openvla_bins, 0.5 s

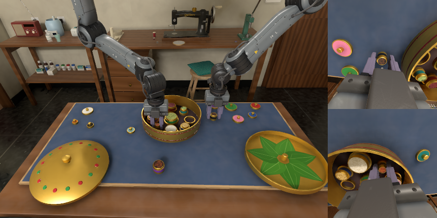R -28 71 830, 3 80 60, -100 0 5, 24. L 228 28 883, 3 80 60, -100 0 5, 38. Base. Camera 596, -3 -80 -60

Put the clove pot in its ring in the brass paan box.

128 125 126 128 128 128 107 128 125 125 128 128 128 0 128 128 128
